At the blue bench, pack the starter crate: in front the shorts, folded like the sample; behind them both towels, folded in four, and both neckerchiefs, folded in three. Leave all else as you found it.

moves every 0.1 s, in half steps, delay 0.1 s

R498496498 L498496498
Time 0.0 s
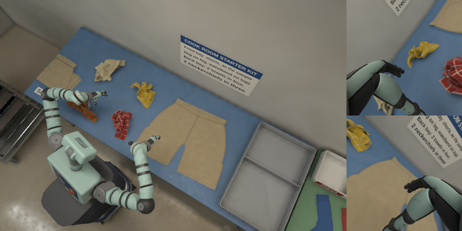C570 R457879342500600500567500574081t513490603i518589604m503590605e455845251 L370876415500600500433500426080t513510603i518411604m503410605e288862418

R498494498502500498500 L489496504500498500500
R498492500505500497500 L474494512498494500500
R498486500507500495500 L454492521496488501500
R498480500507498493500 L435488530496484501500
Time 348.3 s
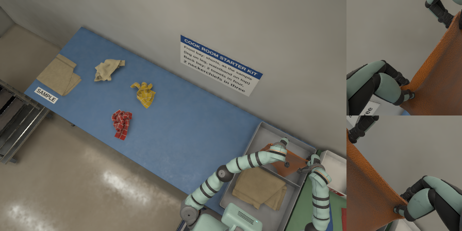C570 R672841309506599511544488589000t514526604i518539604m504534603e663838220 L638841331506599510435512425000t512475604i518462604m504464604e559839291

hold
hold
hold
hold
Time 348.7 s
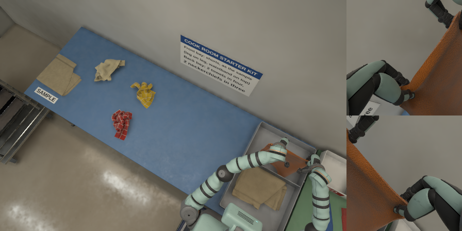C570 R672841309506599511544488589000t514526604i518539604m504534603e663838220 L638841331506599510435512425000t512475604i518462604m504464604e559839291

hold
hold
hold
hold
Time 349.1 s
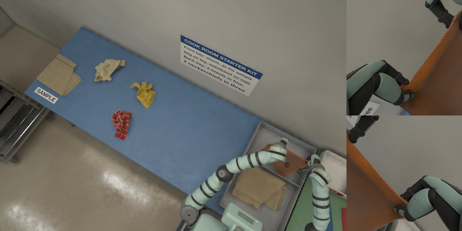C570 R672841309506599511544488589000t514526604i518539604m504534603e663838220 L638841331506599510435512425000t512475604i518462604m504464604e559839291

hold
hold
hold
R501502504502500498500 L499502504502500498500
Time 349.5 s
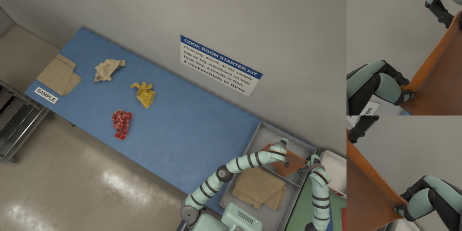C570 R672841309506599511544488589000t514526604i518539604m504534603e663838220 L638841331506599510435512425000t512475604i518462604m504464604e559839291

R508508511505500497500 L504508511507500497500
R515516521509500493500 L511516520509500495500
R518520527511500492500 L516522527511500494500
R520522527513500492500 L518526529513500492500
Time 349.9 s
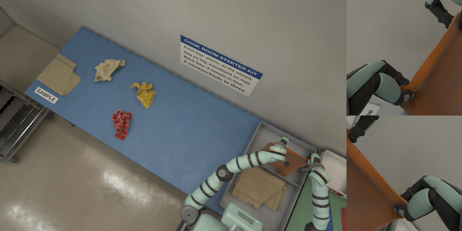C570 R674843312509599515544483588000t514526604i518539604m504534603e664840221 L640843334508599514435516426000t512475604i518462604m504464604e559841292

R520522527513500492500 L518524529514500490500
R520524527513500492500 L516524529513500492500
R518526529513500492500 L516526529513502492500
R516526529513500492500 L516528529513502492500
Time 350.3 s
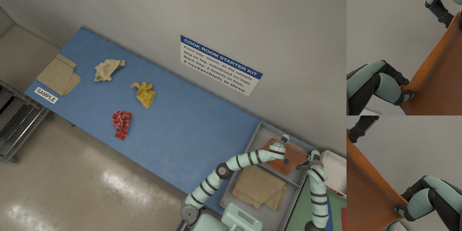C570 R680850321515596525542471586000t514526604i518539604m504534603e667847222 L645850342515596525436528428000t512475604i518462604m504464604e559847296

R516526529513498492500 L514528528514500490500
R516526529513498492500 L512528528514500490500
R514528526513500492500e502522510 L512528528513500492500
R514528526513500492500 L512528528513500492500
